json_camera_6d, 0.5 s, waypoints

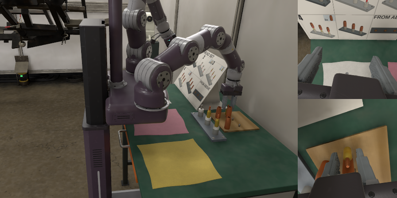R 413 40 1267, -4 91 41, 100 0 10, 34. L 152 -260 1413, 42 78 47, 4 50 -87, 94. Base. Camera 1414, 4 -91 -41
{"right": {"position": [0.413, 0.040, 1.267], "rotation": [-0.089, -0.412, 0.907, 0.995, 0.002, 0.099], "gripper": 0.034}, "left": {"position": [0.152, -0.260, 1.413], "rotation": [0.904, -0.389, -0.177, 0.043, 0.496, -0.867], "gripper": 0.094}, "base": [0.000, 0.000, 0.000]}

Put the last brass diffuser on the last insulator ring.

{"right": {"position": [0.412, 0.062, 1.277], "rotation": [-0.089, -0.407, 0.909, 0.995, 0.005, 0.100], "gripper": 0.034}, "left": {"position": [0.152, -0.260, 1.412], "rotation": [0.904, -0.389, -0.177, 0.043, 0.496, -0.867], "gripper": 0.094}, "base": [0.000, 0.000, 0.000]}
